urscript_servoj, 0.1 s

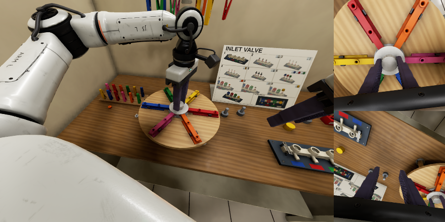R joints 135 43 -106 118 108 -78 37, 433 -139 234, 36 10 -93, -55 83 -12, 50. L joints 108 36 -96 98 -75 93 -33, 459 150 139, 0 0 -100, -100 9 0, 37. Torso joints 323. Base. Head 28 46. Camera 141 37 443, 61 33 -72, 47 -88 0
servoj([2.3578, 0.7586, -1.8476, 2.0600, 1.8775, -1.3531, 0.6450]) # right
rq_move(156) # right
servoj([1.8864, 0.6211, -1.6695, 1.7096, -1.3058, 1.6211, -0.5828]) # left
rq_move(182) # left
set_torso([0.323])
set_base([0.000, 0.000, 0.0000])
set_head([0.4895, 0.8013])

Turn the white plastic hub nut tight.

servoj([2.3574, 0.7563, -1.8476, 2.0581, 1.8778, -1.3530, 0.6448]) # right
servoj([1.8568, 0.6254, -1.6321, 1.7050, -1.3272, 1.6451, -1.0557]) # left
rq_move(253) # left
